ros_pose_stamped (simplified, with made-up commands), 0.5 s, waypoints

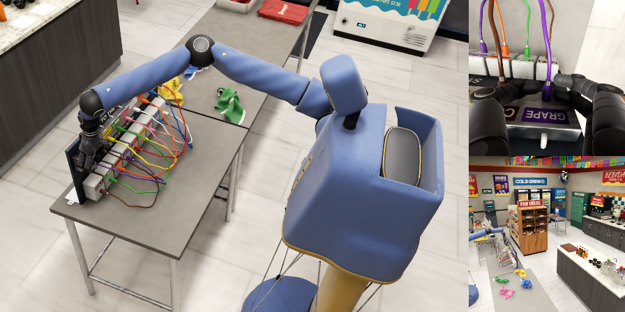R 974 55 227, 9 -1 -100, 1 100 0, 19, tips 0 -22 158, 15 20 159, -15 21 160. Base. Camera 150 1082 1547, 16 -69 -71, -95 -30 8
pose: {position: {x: 0.9744, y: 0.0545, z: 0.2268}, orientation: {x: 0.004, y: 0.999, z: -0.002, w: 0.046}}
gripper: {position: 0.0194}
thumb: {thumb_x: 0.0000, thumb_y: -0.0217, thumb_z: 0.1577}
index: {index_x: 0.0152, index_y: 0.0198, index_z: 0.1594}
middle: {middle_x: -0.0152, middle_y: 0.0206, middle_z: 0.1600}
base: {forward: 0.0000, left: 0.0000, turn_left: 0.000}

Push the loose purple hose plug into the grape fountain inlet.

pose: {position: {x: 0.9704, y: 0.0550, z: 0.2360}, orientation: {x: 0.003, y: 0.999, z: -0.002, w: 0.044}}
gripper: {position: 0.0240}
thumb: {thumb_x: 0.0000, thumb_y: -0.0248, thumb_z: 0.1589}
index: {index_x: 0.0152, index_y: 0.0224, index_z: 0.1598}
middle: {middle_x: -0.0152, middle_y: 0.0231, middle_z: 0.1602}
base: {forward: -0.0003, left: 0.0000, turn_left: 0.000}
